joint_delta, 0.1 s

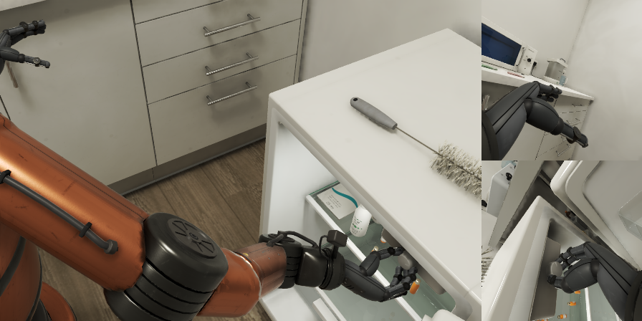R joints 104 92 52 74 155 56 -112, 242 -749 771, 75 -66 0, -58 -66 -49, 22, tips 13 23 104, 18 58 105, 3 56 105, -10 51 102. L joints 26 85 14 112 -46 -90 27, 491 8 904, 54 -83 -14, -80 -46 -38, 81, tips 13 10 103, 18 -89 104, 3 -89 105, -11 -90 102. Torso joints 183. Camera -249 -590 1453, 68 16 -72, 25 -97 1

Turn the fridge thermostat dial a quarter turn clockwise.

R530483531528536397570485t500513496i499491498m500495498r500500500 L500500500499501501500500
